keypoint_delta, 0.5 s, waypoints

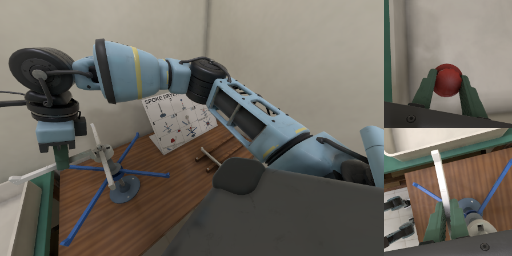R -308 251 192, -29 93 -23, -62 0 78, 9. L -598 361 -127, -17 91 38, 92 1 39, 34. Base. Head -50 38. Camera 1296, 0 61 79, 100 0 0

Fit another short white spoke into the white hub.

R485503516494500506505500492 L500500500489500495511500505 B500500500
